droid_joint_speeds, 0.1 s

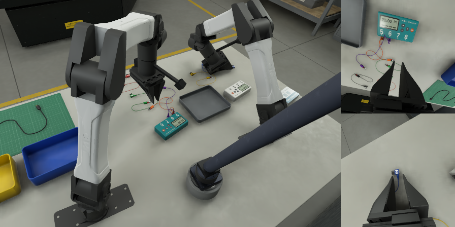R joints 2 42 88 62 127 -71, 437 -419 15, -14 -61 -78, -97 22 -1, 24. L joints 45 24 81 76 92 61, 289 26 99, 2 2 -100, -27 96 2, 18. Camera -215 253 631, 59 -34 -73, -45 -89 6

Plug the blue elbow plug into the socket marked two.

[0.00, 0.01, -0.01, 0.04, 0.01, 0.00, 1.00, 0.00, 0.00, 0.00, 0.00, 0.00, 0.00, 0.76]
